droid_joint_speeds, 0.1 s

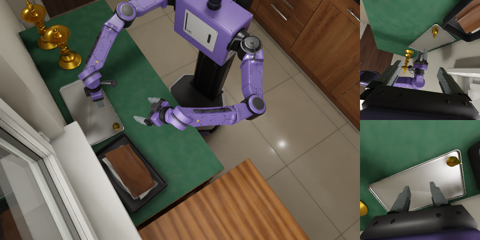R joints 100 9 64 39 85 100 -157, 671 -147 110, 0 0 -100, 47 88 0, 50. L joints 83 45 112 82 -37 -78 -25, 604 102 259, 14 -80 -58, 98 18 0, 93. Torso joints 693. Base. Camera 941 513 1335, -34 -23 -91, -67 74 7

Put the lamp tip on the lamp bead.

[0.00, -0.01, 0.00, -0.03, 0.00, 0.01, -0.07, 0.46, 0.07, -0.35, -0.08, -0.28, 0.05, -0.05, -0.11, 0.01, 0.000, 0.000, 0.000, 0.18]
